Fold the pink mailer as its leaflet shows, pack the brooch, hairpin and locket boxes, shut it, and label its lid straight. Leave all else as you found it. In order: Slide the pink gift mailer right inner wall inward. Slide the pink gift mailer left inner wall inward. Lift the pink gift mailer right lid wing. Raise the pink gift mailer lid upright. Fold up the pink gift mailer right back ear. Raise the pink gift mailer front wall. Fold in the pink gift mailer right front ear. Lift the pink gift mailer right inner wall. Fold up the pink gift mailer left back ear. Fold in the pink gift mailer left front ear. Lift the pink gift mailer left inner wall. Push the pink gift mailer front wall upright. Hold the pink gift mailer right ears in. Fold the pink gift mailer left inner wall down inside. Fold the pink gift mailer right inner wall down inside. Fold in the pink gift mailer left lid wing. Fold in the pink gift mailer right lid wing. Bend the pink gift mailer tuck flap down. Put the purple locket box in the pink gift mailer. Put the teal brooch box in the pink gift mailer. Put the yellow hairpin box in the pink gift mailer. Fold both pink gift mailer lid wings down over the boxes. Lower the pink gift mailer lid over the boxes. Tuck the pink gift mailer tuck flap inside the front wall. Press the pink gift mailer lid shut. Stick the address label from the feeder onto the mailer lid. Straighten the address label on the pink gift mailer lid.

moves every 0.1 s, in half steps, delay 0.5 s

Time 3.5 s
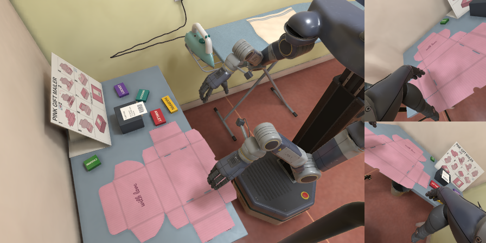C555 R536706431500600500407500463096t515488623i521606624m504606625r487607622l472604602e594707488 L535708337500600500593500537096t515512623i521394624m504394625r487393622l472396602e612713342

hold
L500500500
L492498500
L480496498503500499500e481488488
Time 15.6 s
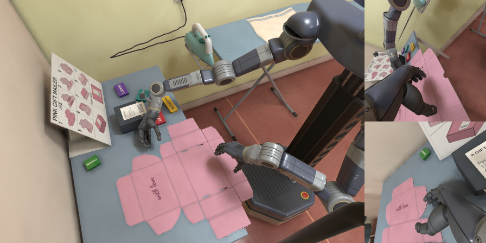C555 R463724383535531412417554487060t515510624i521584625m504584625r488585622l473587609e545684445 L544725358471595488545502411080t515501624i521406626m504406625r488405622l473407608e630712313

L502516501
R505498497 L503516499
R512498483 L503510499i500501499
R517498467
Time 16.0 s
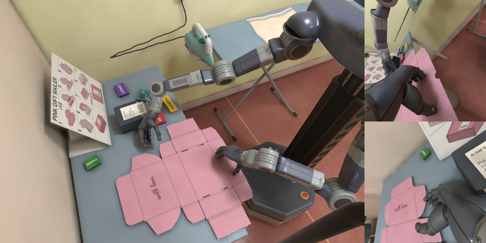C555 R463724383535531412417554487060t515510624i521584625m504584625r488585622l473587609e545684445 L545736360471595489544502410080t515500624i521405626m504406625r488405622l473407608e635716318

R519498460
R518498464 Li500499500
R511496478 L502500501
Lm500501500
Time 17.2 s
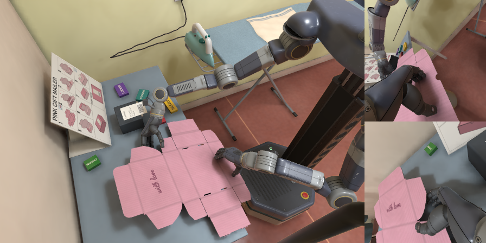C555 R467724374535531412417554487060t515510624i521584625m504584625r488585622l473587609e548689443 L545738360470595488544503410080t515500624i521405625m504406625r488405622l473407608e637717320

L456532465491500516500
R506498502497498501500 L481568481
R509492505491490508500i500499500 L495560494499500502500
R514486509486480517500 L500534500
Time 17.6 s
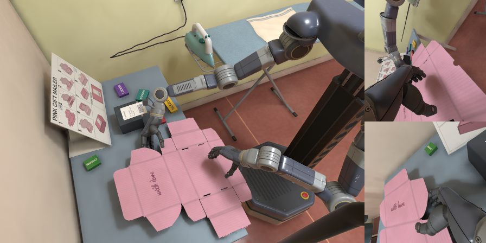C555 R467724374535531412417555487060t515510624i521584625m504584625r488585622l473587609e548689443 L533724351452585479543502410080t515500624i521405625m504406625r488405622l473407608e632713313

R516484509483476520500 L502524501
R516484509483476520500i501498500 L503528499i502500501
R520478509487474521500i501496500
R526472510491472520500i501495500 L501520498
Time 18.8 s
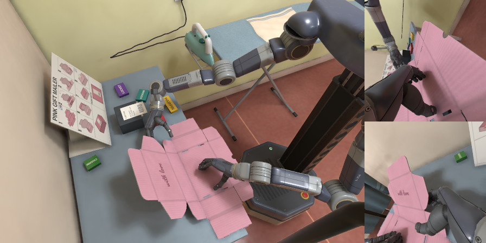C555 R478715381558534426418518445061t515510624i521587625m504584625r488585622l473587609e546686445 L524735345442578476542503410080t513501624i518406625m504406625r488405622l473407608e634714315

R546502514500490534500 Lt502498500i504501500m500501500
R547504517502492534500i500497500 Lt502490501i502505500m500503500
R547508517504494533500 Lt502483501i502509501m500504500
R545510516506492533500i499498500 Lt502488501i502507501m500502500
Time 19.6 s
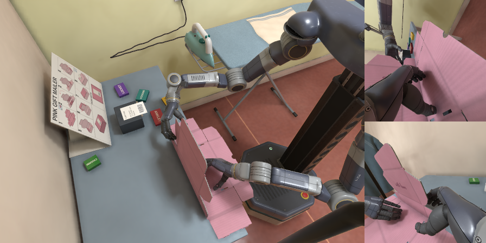C555 R495714388545559433429479433059t515510624i522582625m504584625r488585622l473587609e562705453 L524735345442578476543503410077t512499625i518406625m504408625r488405622l473407608e634714315

R518512508504496520500 Lt504505500
Li503500500m500499500
Ri500497501 L501518498t504505500
Lm500499500
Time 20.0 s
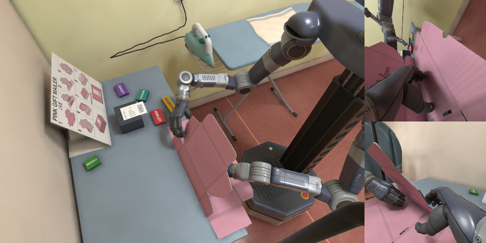C555 R504718392531572438440464429059t515510624i521583625m504584625r488585622l473587609e573712455 L524735345442578476542503409070t511493625i518407625m504408625r488405622l473406608e634714315

hold
Ri501496500 Lt504504500
Li504499501
hold
Ri501496500
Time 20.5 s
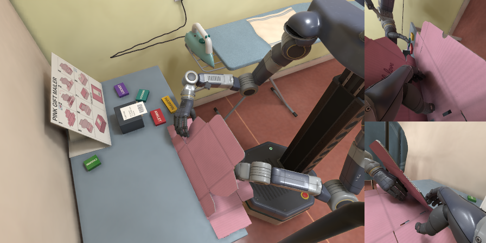C555 R506720393523577440446458427061t515510624i521585625m504584625r488585622l473587609e579715455 L524735345442578476542503409073t511494625i517407625m504407625r488405622l473406607e634714315

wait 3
Ri500496499
hold
hold
R503500499
hold
hold
Ri501495500
hold
R499500497499500497500i501495501
R487492494498502485500
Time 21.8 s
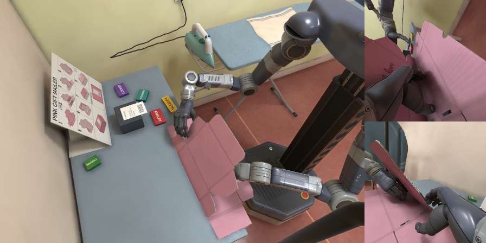C555 R506720393523577440446459427060t515510624i521585625m504584625r488585622l473587609e578715455 L524735345442578476542503409076t512497625i517407625m504406625r488405622l473406607e634714315

R474486488496504472500
R465482485494506467500
R462484486494508467500i500499500 L501518498498500493500
R458486493496506467500i500501500 L499518497503500482500
R454490500496506467500e449460503 L495516496508498469500
R450494507499506470500i500501500 L495516496511498464500
R448498513507506479500i500501499 L495518496512500462500
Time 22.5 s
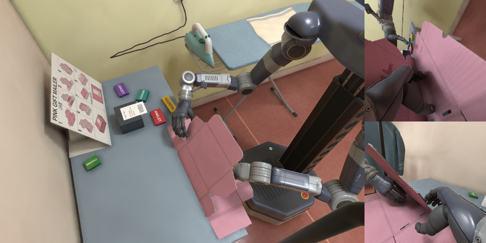C555 R504718392531573438441464428058t515510624i522581626m504584625r488585622l473587609e574713455 L524735345442578476542503409076t512497625i517407625m504406625r488405622l473406607e634714315

R456500513518506491500 L497518497512500462500
R466502514529506503500i499501500 L497520497514500462500
R471502514536504507500 L499520497514500462500
R471502514536504507500 L501522496514500462500
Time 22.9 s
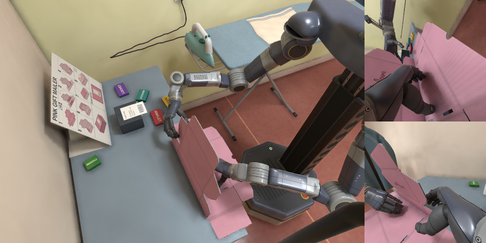C555 R495715390545560434430478432059t515510624i522582626m504584625r488585622l473587609e563705455 L524735345450584479542503409076t511497625i517407625m504406625r488405622l473406607e629711312

R469504511535504509500 L501522496513500464500
R469504511535504509500 L503524497515500465500
R471504512536504507500 L503524497516500463500
R474504511532504506500 L503524497515500467500
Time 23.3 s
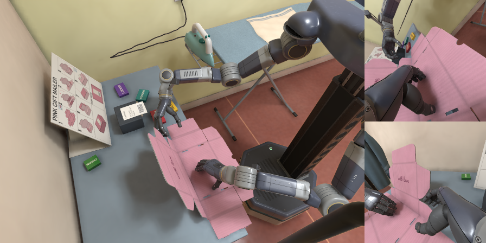C555 R485715393548564439425493434059t515510624i521583625m504584625r488585622l473587609e554696455 L523734344473596489543502410076t511498625i518407626m504406625r488405622l473406607e618704308

R484502503519502506500i500501500 L507524498511500478500
L511524499
hold
hold
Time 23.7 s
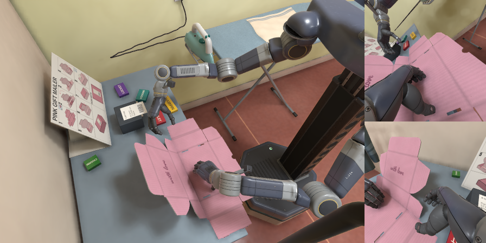C555 R478716397542580458424506436060t515510624i521584626m504584625r488585622l473587609e549689455 L522735344497600500544501410077t511498624i520406626m504406625r488405622l473406607e607696308

hold
hold
hold
hold
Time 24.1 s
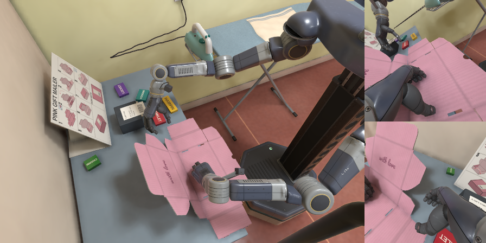C555 R474717399538587470422513439060t515510624i521584626m504584625r488585622l473587609e546685454 L522734344511599507544501410078t511500624i521406626m504407624r488405622l473406607e600691310

hold
R504504493516502501500
R506510489531506501500
R507510485535508503500
R506512487535508503500
R507512485535508501500e487478481
R510514480535508501500 Le501500498
R522532463528508496500
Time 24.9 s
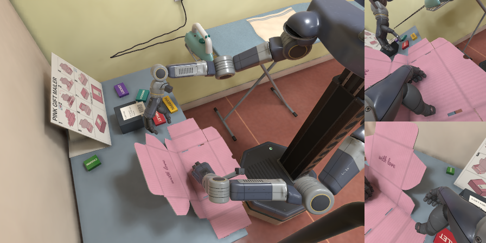C555 R474718399538589474422516440060t515510624i521585626m504584625r488585622l473587609e546685454 L522734344511599507544501410078t511500624i521406626m504407624r488405622l473406607e600691310

R535548448521506492500
R549536471513502493500
R558514503501502498500
R556502522485504502500
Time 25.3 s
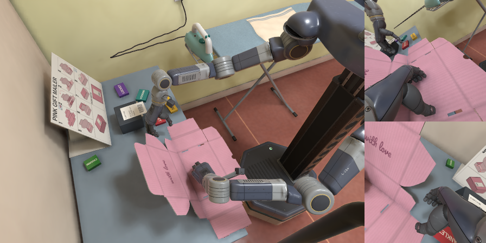C555 R476721397536593496418530451060t515510624i521585626m504584625r488585622l473587609e544681451 L522734344511599507544501410078t511500624i521406626m504407624r488405622l473406607e600691310

R552496521474504504500
R550494516468506507500i500499500
R548494507466506508500
R545496497466506508500
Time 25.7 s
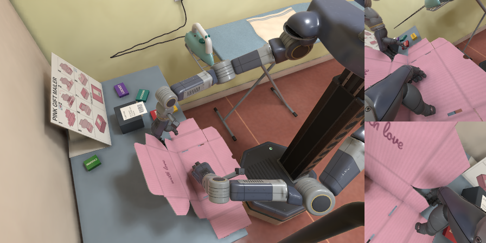C555 R483728390539591511417540460060t515510624i521585626m504584625r488585622l473587609e544682444 L522734344511599507544501410078t511499624i521406626m504407624r488405622l473406607e600690309

R543498490467506511500i500497500e571554520
R545500478473506519500e577554509
R542502467479506527500i501496500e581552496
R533502454483506528500
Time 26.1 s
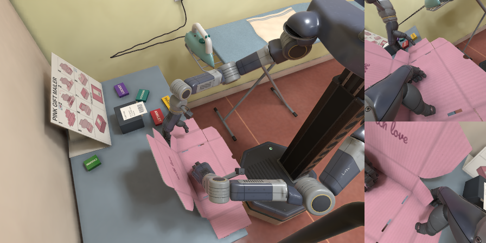C555 R494728393536593493414530458061t515510624i521586625m504584625r488585622l473587609e555697457 L522734344511599507544501410078t511499624i521406626m504407624r488405622l473406607e601690309

R522502442485506527500
R508508435489506528500
R498510445490506526500
R496496499493502515500
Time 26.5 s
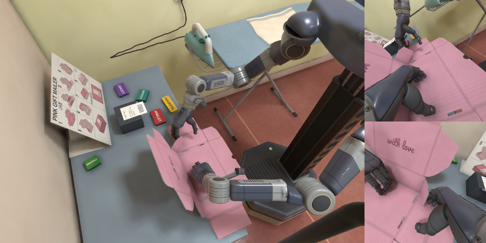C555 R504728391525592469410510457061t515510624i521586625m504584625r488585622l473587609e571710461 L522734344511599507544501410078t511500624i521406626m504407624r488405622l473406607e600690309

R495476557498500506500i500501500
R494460580i500502500
R499450575
R501442570
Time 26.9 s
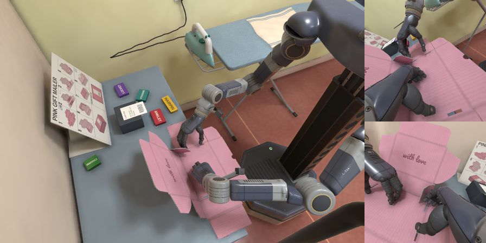C555 R508728379503591458409485462059t515510624i521582625m504584625r488585622l473587609e585717457 L522734344511599507544501410078t511499624i521406626m503407624r488405622l473406607e600690309

R502442559502500501500e483490526
R512464529510496509500
R523488501517492518500
R527500488518492522500
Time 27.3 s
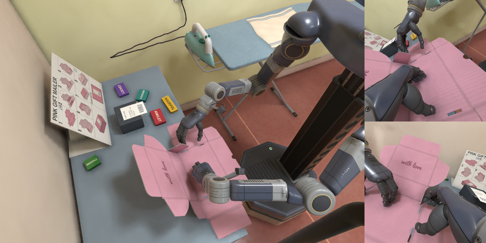C555 R506722388496589455410477464059t515510624i521583625m504584625r488585622l473587609e591719458 L522734344511599507544501410078t511499624i521406626m503407624r488405622l473406607e600690309

R530504484517492524500
R545510483516492524500
R556516482512494523500
R540510487506496514500
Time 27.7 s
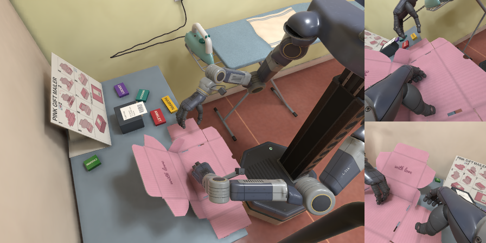C555 R507713398493590457411475462060t515510624i521584625m504584625r488585622l473587609e589718461 L522734344511599507544501410078t511499624i521406626m504407624r488405622l473406607e600690309

hold
R500502500
hold
hold
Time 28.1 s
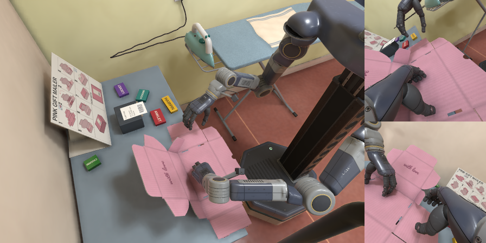C555 R514714396479593469419465453060t515510624i521584625m504584625r488585622l473587609e600721456 L522734344511599507544501410078t511499624i521406626m504407624r488405622l473406607e600690309

hold
Re499500496
hold
Re501500490
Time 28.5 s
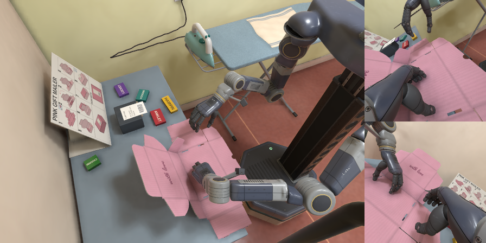C555 R519715394473592471422461451060t515510624i521584625m504584625r488585622l473587609e609723451 L522734344511599507544501410078t511499624i521406626m503407624r488405622l473406607e600690309

R505502497
R535512488503498509500
R567524481507494519500e627488450
R584530474505492523500e655468446
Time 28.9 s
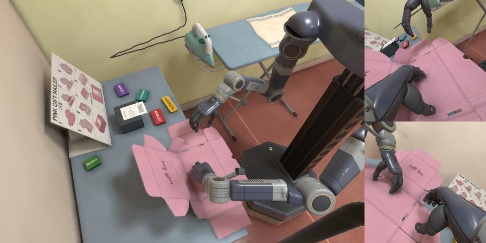C555 R519715395473592470422462451060t515510624i521584625m504584625r488585622l473587609e609723450 L522734344511599507544501410078t511499624i521406626m504407624r488405622l473406607e600690309

R586532473505492525500e656448465
R586532475507494523500e636440507
R582534478508494521500e605442546 Lt504501500
R551542485504494514500e557462545
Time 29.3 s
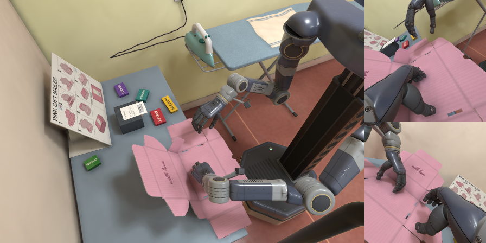C555 R524717393469591471425458449060t515510624i521584625m504584625r488585622l473587609e616723446 L522734344511599507544501410078t511500624i521406626m504407624r488405622l473406607e600690309

R516550490501498504500e515490526
R499554491
R493550489
R470530482
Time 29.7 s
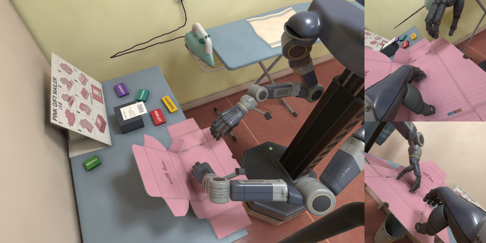C555 R543724387455585474436448443060t515510624i521584625m504584625r488585622l473587609e649713440 L522734344511599507544501410078t511499624i521406626m503406624r488405622l473406607e600690309

R447504475
R457472484
R481446494
R487432496
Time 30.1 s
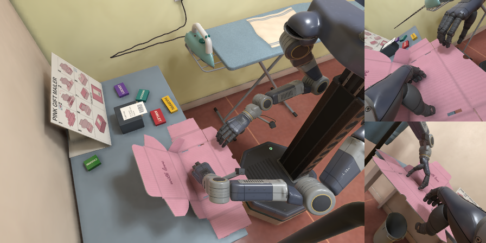C555 R546735385452584474439446441060t515510624i521584625m504584625r488585622l473587609e656708448 L522734344511599507544502410078t511499624i521406626m503407624r488405622l473406607e600690309

R478432491t498504500
R464440487t498505500
R455452484t498506500
R448466479t498507500
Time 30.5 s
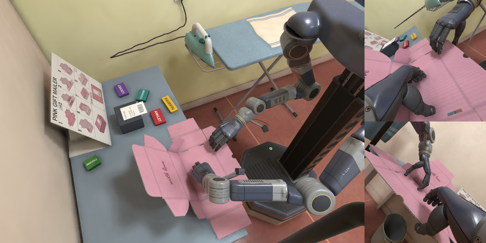C555 R538733381452584474439447441063t516507624i521584625m504584625r488585622l473587609e647714444 L522734344511599507544502410078t511499624i521406626m504407624r488405622l473406607e600690309

R440482477t497509500
R438498478t497510500
R440510477t497511500
R461510484t497511500
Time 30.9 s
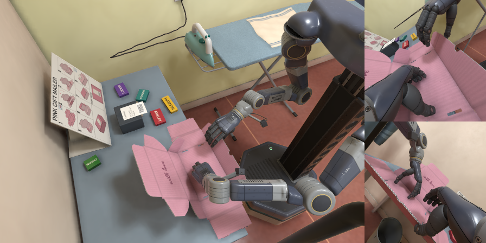C555 R532720379452584474439447441065t516504624i521584625m504584625r488585622l473587609e638718442 L522734344511599507544502410078t511499624i521406626m503407624r488405622l473406607e600690309

Rt497512500
hold
hold
hold
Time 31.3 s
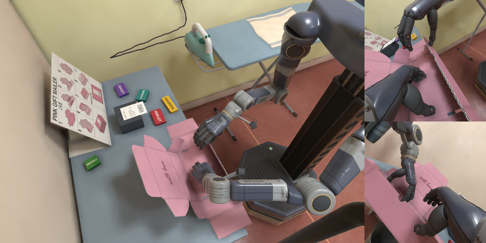C555 R519718374452584474439447441064t516505624i521584625m504584625r488585622l473587609e614723448 L522734344511599507545502410078t511499624i521406626m503407624r488405622l473406607e600690309

Rt500505500
Rt500504500
R502504501
R533500515t501503500
R568496532
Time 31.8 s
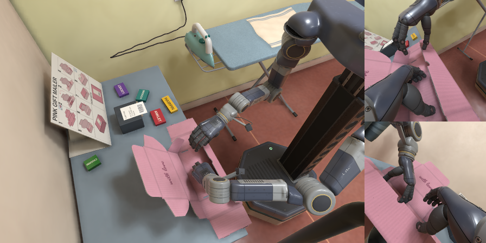C555 R516718373452584474439447442057t514512625i521584625m504584625r488585622l473587609e607723450 L522734344511599507545502410078t511499624i521406626m503407624r488405622l473406607e600690309

R575510547t501499500
R567528555t501498500
R542526539t500496500
R516514516t500496500
hold
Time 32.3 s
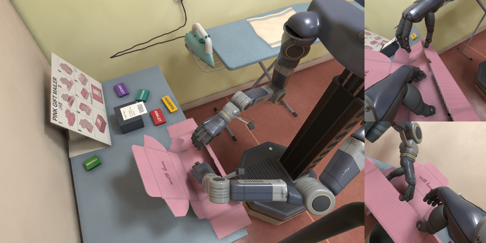C555 R523718377452584474439446442054t514515625i521584625m504584625r488585622l473587609e620723446 L522734344511599507545502410078t511500624i521406626m503407624r488405622l473406607e600690309

Rt500498500
hold
hold
hold
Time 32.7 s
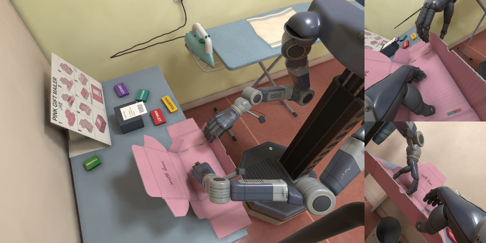C555 R532721384451583473439446442057t515512625i521584625m504584625r488585622l473587609e640717440 L522734344511599507545502410078t511499624i521406626m503406624r488405622l473406607e600690309

R499502502
hold
R500500500
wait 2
R488510526494510494500t500504500i500495500m500495500r500495500l500494500e504496487
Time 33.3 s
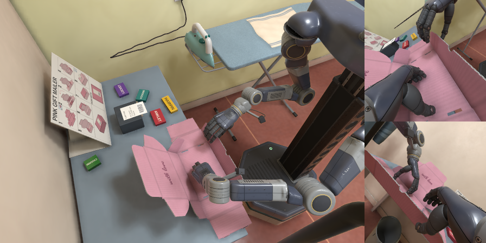C555 R532722385452584474439446441059t515510625i521584625m504584625r488585622l473587609e640717440 L522734344511599507545502410078t511499624i521406626m503406624r488405622l473406607e600690309

R475520553488520486500
R472524562485524483500t500504500m500495500r500495500
R473524561485524483500t500504500i500498500m500499500
R473524561485524483500t501513498i499493499m500497499
R470522556486518483500t500502500i500498500m500499500
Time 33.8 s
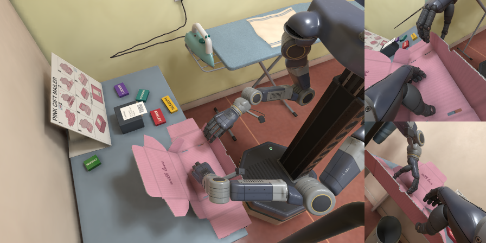C555 R532722385452584474438446442059t515510625i521583625m504584625r488585622l473587609e640717440 L522734344511599507545502410078t511499624i521406626m503406624r488405622l473406607e600690309

R463510518495498490500t500498500i500502500
R458496480505478497500
R462490467506468500500t500497500i500502500m500501500
R469490471506466500500
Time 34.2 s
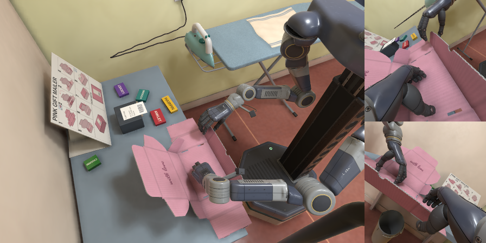C555 R526728399459586472422450461049t515515625i521578625m504579625r488579622l473581609e640717436 L522734344511599507545502410078t511499624i521406626m503406624r488405622l473406607e600690309

R475492473506466500500
R477492474504466499500
R482492471504466501500
R484492470503466503500t500502500
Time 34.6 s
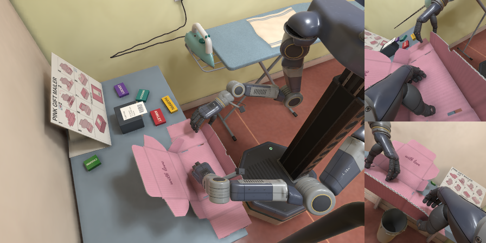C555 R517729400467588467423455455048t515515624i521578625m504578625r488579622l473581609e624722442 L522734344511599507545502410078t511499624i521406626m503407624r488405622l473406607e600690309

R489492467501466503500
R494492465500466500500t500503500
R499492456499468496500e434482523
R506490447496468492500t500503500
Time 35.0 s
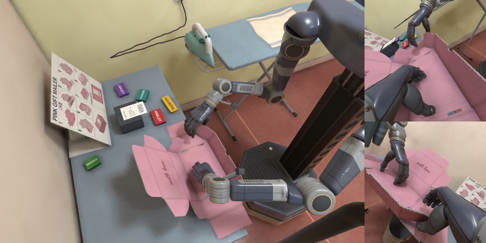C555 R512727395476590464436457437050t515514624i521578625m504579625r488579622l473581609e610723448 L522734344511599507545502410078t511499624i521406626m503407624r488405622l473406607e600690309

R517490447495468490500t500503500
R528492450493470487500
R541498456497476491500 L513524500
R541500469500482494500
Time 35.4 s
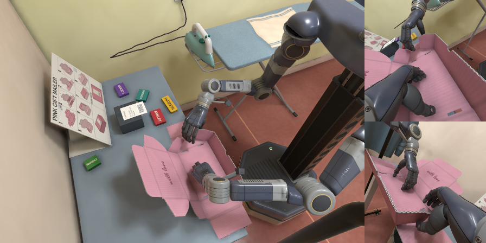C555 R511725385487590459457458420050t515514624i521578625m504579625r488579622l473581609e592720454 L522734344511599507545502410078t511499624i521406626m503407624r488405622l473406607e600690309

R508492513t501502500
R469480559
R457476585
R465474592t501499500
